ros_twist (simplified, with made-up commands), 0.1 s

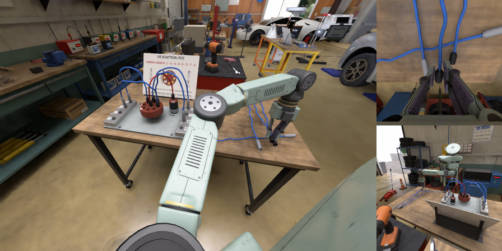R 411 -579 927, -11 9 -99, -64 -77 0, 18. Base. Head -29 41. Camera 230 -40 1351, 66 -36 -66, -48 -88 0

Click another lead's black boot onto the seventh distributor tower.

twist: {linear: {x: 0.001, y: -0.001, z: 0.004}, angular: {x: 0.00, y: 0.00, z: 0.00}}
gripper: {position: 0.000}
cmd_vel: {linear: {x: 0.000, y: 0.000}, angular: {z: 0.00}}
head: {pan: 0.00, tilt: 0.00}
